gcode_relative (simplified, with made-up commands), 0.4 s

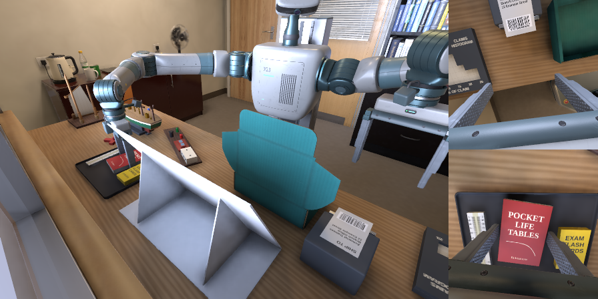R 674 -354 20, 0 0 -100, 27 96 0, 99. L 468 430 165, 0 0 -100, -20 -98 0, 128. Base. Camera 1050 365 492, -70 -49 -52, -57 82 -1

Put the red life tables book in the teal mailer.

T1 G91 G1 X0.1 Y0.1 Z-1.0 A0.0 B0.0 C0.0 S86.0
